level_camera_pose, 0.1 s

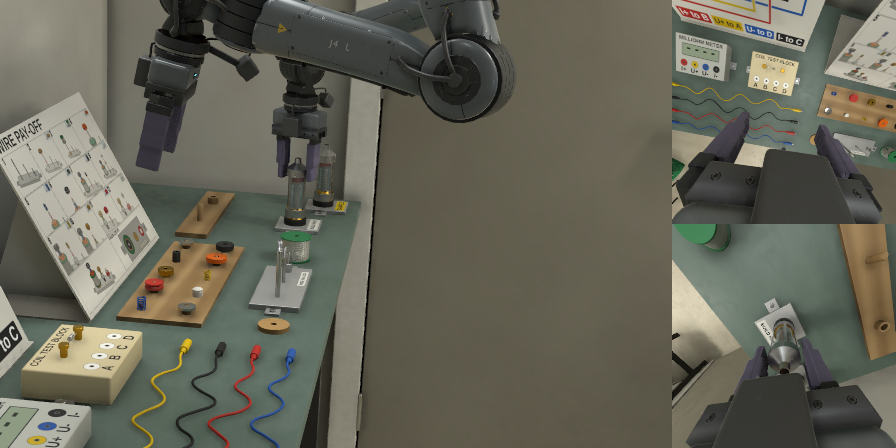R -43 530 2102, 0 100 0, -93 1 38, 49. L -210 336 1408, -20 98 1, 5 0 100, 94. Base. Camera 641, 2 29 96, 100 -6 0
R489632776500600500407501538049 L448584602480598501505500600094 B500500500

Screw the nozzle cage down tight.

R489632776501600500400501493049
